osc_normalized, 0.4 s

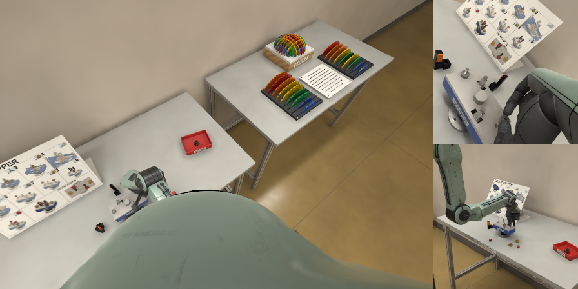R 455 287 103, -2 1 -100, 57 82 0, 3, tips 22 39 129, 25 69 131, 8 53 80, -13 50 71. Base. Camera 99 -10 988, 53 -8 -85, -15 -99 0

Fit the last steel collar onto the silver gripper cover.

[0.004, 0.001, -0.058, 0.000, 0.000, 0.000, 1.00, 0.000, 0.000, 0.000, 0.000, 0.000, 0.000, 0.000, 0.000, 0.000, 0.000, 0.000, 0.000, 0.000, 0.000, 0.000]
